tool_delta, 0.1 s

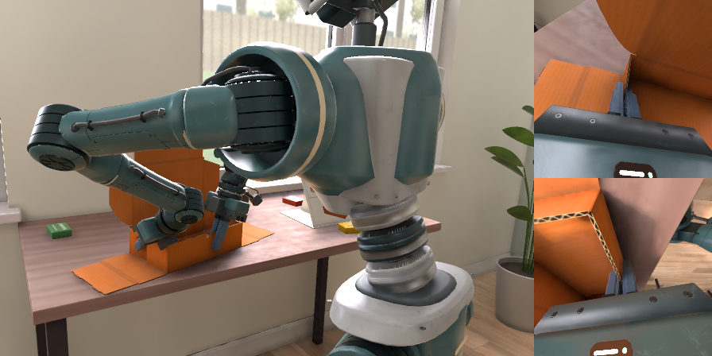R -115 375 975, -25 94 -23, 76 4 -65, 3. L -284 370 940, -62 62 48, 61 0 79, 2. Base. Camera 410, 1 20 98, 100 -4 0

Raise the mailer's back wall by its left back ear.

R500500501499500500511 L498499506501505501498
